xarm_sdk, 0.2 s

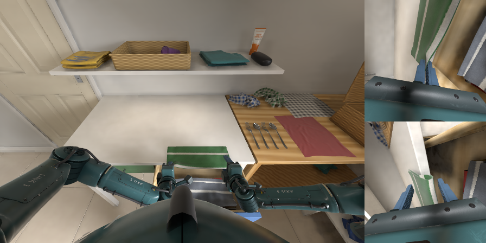R 431 -211 823, 87 1 -50, -50 -1 -87, 60. L 421 57 832, 87 1 -50, -50 -1 -87, 5. Base. Head 0 43. Camera 112 0 1403, 73 0 -68, 0 -100 0
right.set_servo_cartesian([431.3, -211.3, 822.9, -120.1, -0.4, -89.4])
right.set_gripper_position(463)
left.set_servo_cartesian([420.9, 57.1, 832.0, -119.9, -0.3, -88.9])
left.set_gripper_position(37)
base.move(0.0, 0.0, 0.0)
head.move(0.0, 43.0)

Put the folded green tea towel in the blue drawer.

right.set_servo_cartesian([434.3, -201.3, 819.9, -120.1, -0.4, -89.4])
left.set_servo_cartesian([420.6, 57.1, 831.8, -119.8, -0.3, -88.8])
left.set_gripper_position(0)
base.move(0.0, 0.1, 0.0)
head.move(0.1, 42.8)
